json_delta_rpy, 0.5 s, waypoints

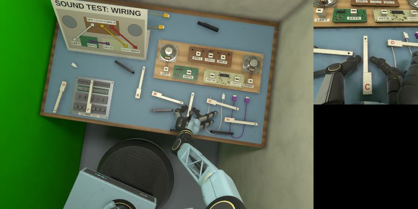R 613 -115 24, 67 7 -74, 14 -99 3, 22, tips 0 -24 176, 30 124 157, 0 22 178, -30 124 157. Base. Camera 500 14 1205, 6 3 -100, 39 -92 -1

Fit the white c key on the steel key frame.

{"arm": {"position": {"x": -0.2, "y": -0.3, "z": -0.6}, "grip": 0.08, "thumb": {"thumb_x": 0.0, "thumb_y": 6.3, "thumb_z": -0.4}, "index": {"index_x": 0.0, "index_y": -0.5, "index_z": 0.5}, "middle": {"middle_x": 0.0, "middle_y": -4.0, "middle_z": 0.0}, "ring": {"ring_x": 0.0, "ring_y": -0.4, "ring_z": 0.5}}, "base": {"forward": -0.1, "left": 0.0, "turn_left": 0.0}}
